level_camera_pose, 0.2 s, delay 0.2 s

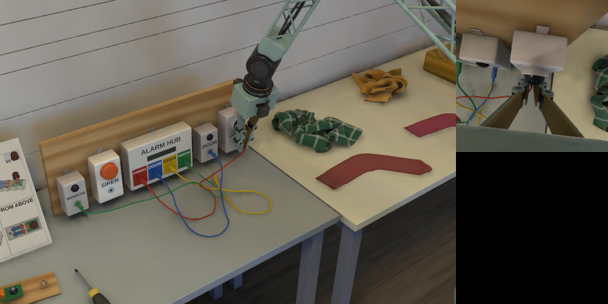R 56 1057 1613, -16 96 21, 81 0 58, 9. Camera 1127, 1 56 83, 100 -1 0
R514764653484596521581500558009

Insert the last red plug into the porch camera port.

R514764653484596522581500558023
